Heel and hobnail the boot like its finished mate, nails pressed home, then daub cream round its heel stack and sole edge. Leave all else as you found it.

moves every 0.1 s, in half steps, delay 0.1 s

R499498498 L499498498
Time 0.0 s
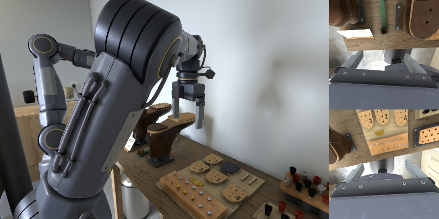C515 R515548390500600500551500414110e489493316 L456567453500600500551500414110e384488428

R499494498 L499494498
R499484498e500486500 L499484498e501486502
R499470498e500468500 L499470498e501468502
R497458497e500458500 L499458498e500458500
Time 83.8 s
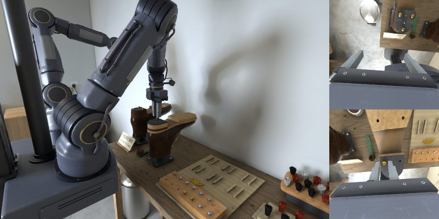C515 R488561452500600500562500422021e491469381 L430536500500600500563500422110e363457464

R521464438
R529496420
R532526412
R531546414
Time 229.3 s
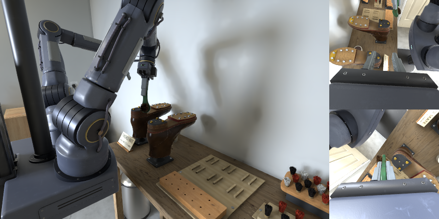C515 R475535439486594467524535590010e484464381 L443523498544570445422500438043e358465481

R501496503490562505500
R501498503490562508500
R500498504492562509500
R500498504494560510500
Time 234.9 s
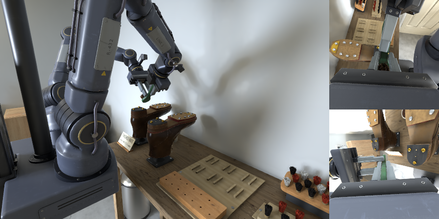C515 R482534451466570563544571445023e471457351 L479537452544571445423498436024e379470493

hold
hold
R501494494
R508484486
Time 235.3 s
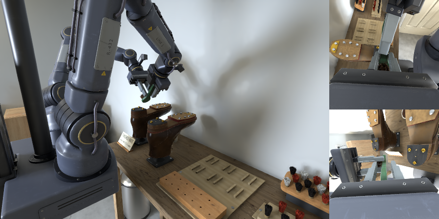C515 R482533451466570563544571445036e471457350 L479537452544571445423498436024e380470493

R518468474
R528452461
R536440452
R542432446
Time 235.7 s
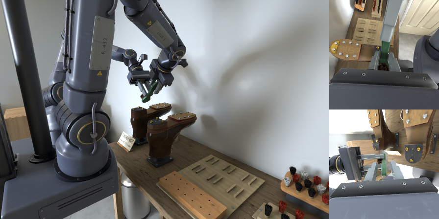C515 R486527446466570563544571445036e468457346 L479537452544571445423498436024e380470493

R549446434494500499500 L497502501502496501500
R555478421485498493500 L498510503502488504500
R557510413477496491500 L498522508507478509500
R558532411474496489500 L497534512511466513500
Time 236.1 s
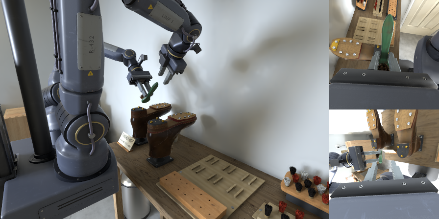C515 R497517431468573560546567442036e463457341 L479538453545572448426497433024e379469492

R558544411472494488500 L495542516512456519500
R558546411472494488500 L491548518512450523500
R555544416472496488500 L490552520512446526500
R549538422475496487500 L488554521509444528500
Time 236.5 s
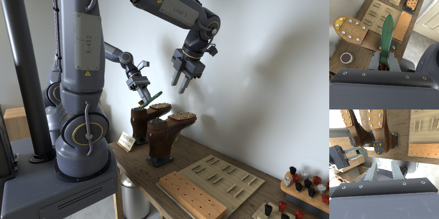C515 R512526409473588540554548431036e465457342 L478549457547584472456494410024e383462481

R538528441480496490500 L488552521506444529500
R527520458485498493500 L486556520503442530500
R513512478493498496500 L486554515500442528500
R503504490 L486552512495442527500
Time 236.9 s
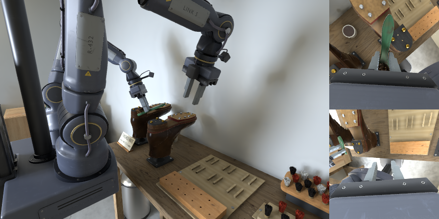C515 R519532398478593528558536427036e467457343 L476560461536593491493493400024e391460476

R498500496498500499500 L486552512492444528500
R497498501 L487552511488442528500e559520503
L487552506486444524500
L488554504485446521500
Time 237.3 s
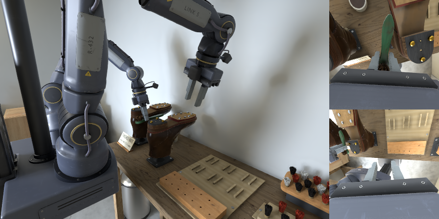C515 R520533397479594527559534427036e467457343 L474572463517598497538491408024e405463474

L491564504488458516500
L491584507493480508500
L493598508
L495606504
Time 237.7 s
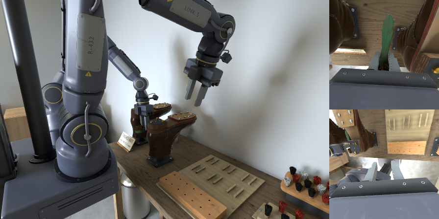C515 R520532397479594527559534427036e467457343 L472590465506599492565490424024e421472477

L497598501
L497584501
L496566500
L498546499
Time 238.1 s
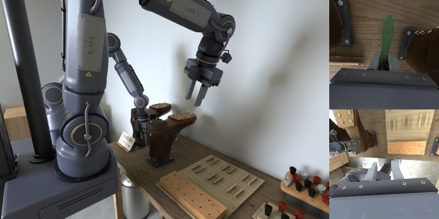C515 R520532397479594527559534427036e467457343 L471609465506599492564490424024e432481478

L498532499
L497524501
L497516501
hold
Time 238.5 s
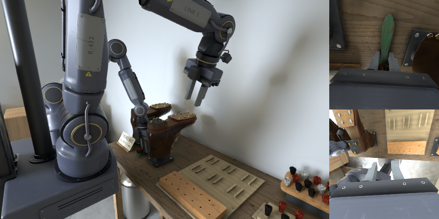C515 R520532397479594527559534427036e467457343 L471617465507599492564490424024e437487478

hold
hold
hold
hold
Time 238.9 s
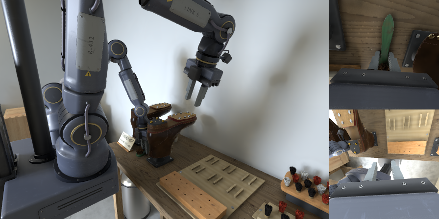C515 R520532397479594527559534427036e467457343 L471618465507599493564490424024e438487478

R496498502
hold
hold
hold
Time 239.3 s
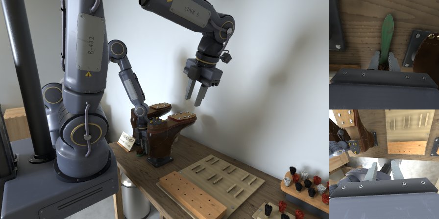C515 R520532397479594527559534427036e467457344 L471618465507599493564490424024e438487478

L497504501500500500512
hold
hold
hold
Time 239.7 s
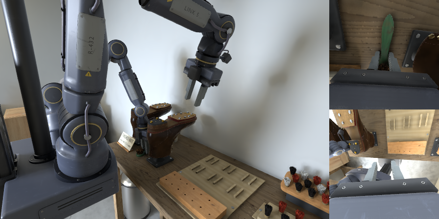C515 R520532397479594527559534427036e467457344 L471618465506600493564490424025e438487477

hold
hold
L498490499
L498478499
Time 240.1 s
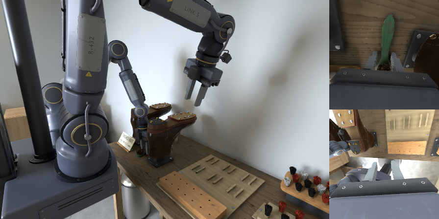C515 R520532397479594527559534427036e467457343 L471618465506600493564490424036e438487478

L498460499
L498442499
L497422501
L495410501
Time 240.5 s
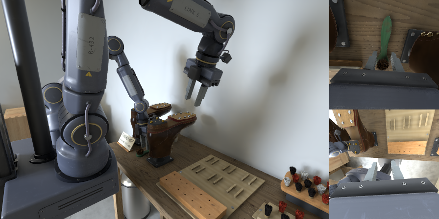C515 R520532397479594527559534427036e467457343 L472610465507600493564490424036e433482477

L492400505
L490400508e423454508
L491400511e422460505
L491400511
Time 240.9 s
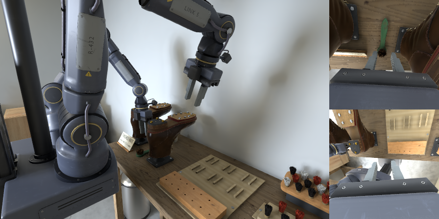C515 R520532397479594527559534427036e467457343 L470586467507599493564490424036e413468477

L490400508
L489398510
L489398510
L491400511
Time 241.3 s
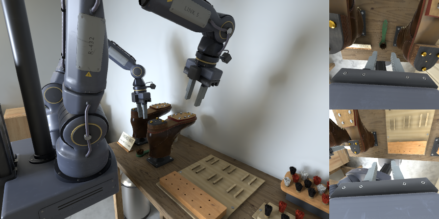C515 R520532397479594527559534427036e467457343 L468564469507599493564490424036e398461474

L490408508
L491420507
L494436506
L495454504
